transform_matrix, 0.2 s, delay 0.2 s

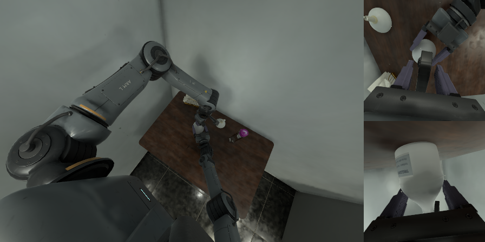R 500 152 863, 57 79 -24, -81 58 0, 77. L 500 153 965, 0 0 -100, -99 14 0, 48. Base. Camera 200 39 1731, 26 25 -93, 70 -72 0
right matrix: -0.139 -0.813 0.566 0.500 -0.194 0.583 0.789 0.152 -0.971 0.000 -0.239 0.863; gripper: 0.077
left matrix: -0.145 -0.989 0.002 0.500 -0.989 0.145 0.000 0.153 -0.001 -0.002 -1.000 0.965; gripper: 0.048
base: 0.000 0.000 0.000

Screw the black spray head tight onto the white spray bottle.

right matrix: -0.137 -0.812 0.567 0.500 -0.194 0.583 0.789 0.152 -0.971 -0.002 -0.237 0.863; gripper: 0.074
left matrix: -0.137 -0.991 0.001 0.500 -0.991 0.137 0.000 0.153 0.000 -0.001 -1.000 0.982
